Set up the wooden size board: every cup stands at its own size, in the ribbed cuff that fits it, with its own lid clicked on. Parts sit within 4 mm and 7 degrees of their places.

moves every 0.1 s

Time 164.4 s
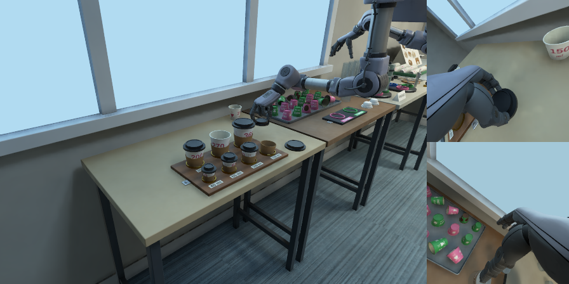C525 R685556657500600500436500577096t515488623i526605624m505606625r484606622l460602603e767533596 L553607540500600500597500526048t515486624i523423625m505422625r488459557l473461553e638556492

L470482546500494500500
L471484546500494500500
L470485547500494500500r500499499l500499499
L470487547500495500500
L471490546500495500500
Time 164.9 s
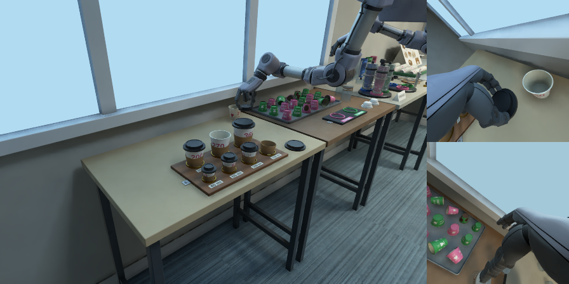C525 R685556657500600500436500577096t515488623i526605624m505606625r484606622l460602603e767533596 L537599565500600500593500536048t515486624i523423625m505422625r488458556l472460551e620552518

L472493544500495500500
L476497538500495501500
L484503526
L492507513501499500500
L497506504
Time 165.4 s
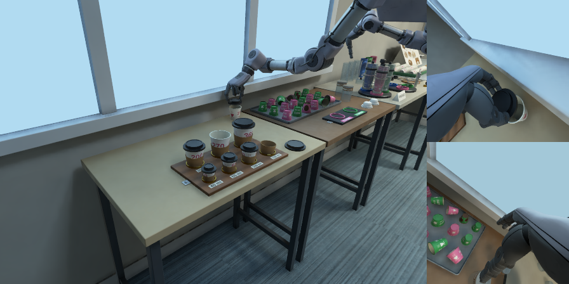C525 R685556657500600500436500577096t515488623i526605624m505606625r484606622l460602603e767533596 L527599582500600500591500542048t515486624i523423625m505422625r488457555l472460551e607541535

L499502501500500500500
hold
hold
hold
hold
hold
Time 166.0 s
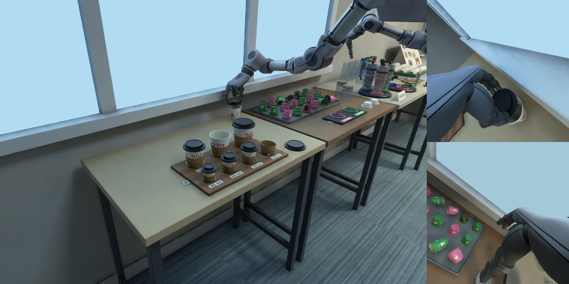C525 R685556657500600500436500577096t515488623i526605624m505606625r484606622l460602603e767533596 L526599582500600500591500542048t515486624i523423625m505422625r488457555l472460551e607541535

L503507503
L504514505
L504512505
L501507502
L499505500
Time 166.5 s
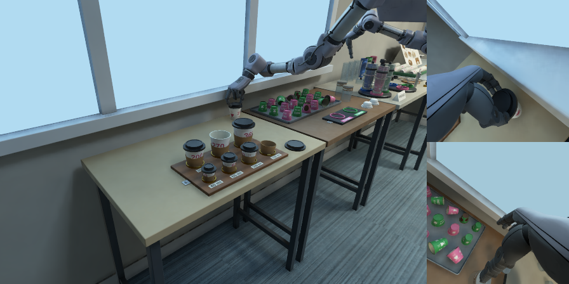C525 R685556657500600500436500577096t515488623i526605624m505606625r484606622l460602603e767533596 L528604584500600500591500542048t515486624i523423625m505422625r488457555l472460551e607540537

L499505499
L503510498
L505514497
L507517497
L508520496
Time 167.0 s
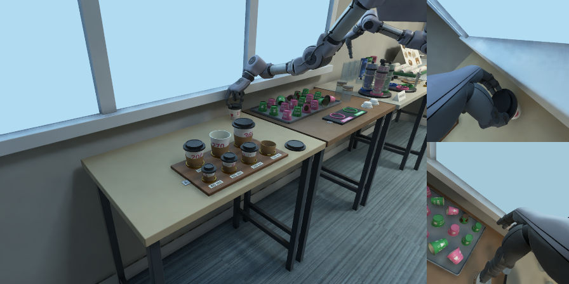C525 R685556657500600500436500577096t515488623i526605624m505606625r484606622l460602603e767533596 L527605584498600500591501542049t514487624i523424625m505423625r488457555l472460551e607540537

L509520496
L509519496
L506510497
L503501499
L501493498
